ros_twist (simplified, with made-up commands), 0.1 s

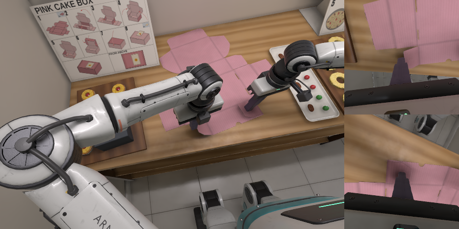R 449 -49 21, -3 17 -99, -19 97 17, 0. L 403 181 63, -1 5 -100, 19 -98 -5, 0. Base. Camera 210 248 627, 41 0 -91, -17 -98 -8

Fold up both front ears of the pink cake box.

right_twist: {linear: {x: 0.000, y: 0.000, z: 0.000}, angular: {x: 0.00, y: 0.00, z: 0.00}}
right_gripper: {position: 0.000}
left_twist: {linear: {x: 0.020, y: -0.114, z: 0.024}, angular: {x: -0.30, y: -0.08, z: -0.03}}
left_gripper: {position: 0.000}
cmd_vel: {linear: {x: 0.000, y: 0.000}, angular: {z: 0.00}}
